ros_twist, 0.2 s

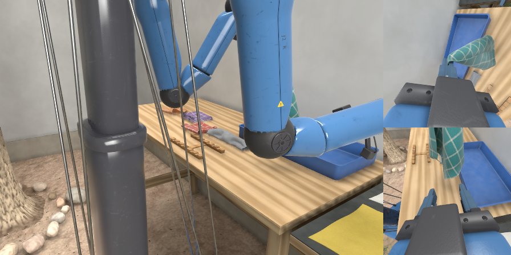R 465 -130 205, 17 86 -49, 98 -9 18, 56. L 483 71 407, 75 -15 -64, -66 -7 -75, 2. Base. Camera -290 -582 478, 52 79 -32, 84 -54 1

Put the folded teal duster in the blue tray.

right_twist: {linear: {x: 0.005, y: 0.052, z: -0.003}, angular: {x: 0.13, y: 0.13, z: 0.20}}
right_gripper: {position: 0.053}
left_twist: {linear: {x: 0.000, y: 0.000, z: 0.000}, angular: {x: 0.00, y: 0.00, z: 0.00}}
left_gripper: {position: 0.004}
cmd_vel: {linear: {x: 0.000, y: 0.000}, angular: {z: 0.00}}
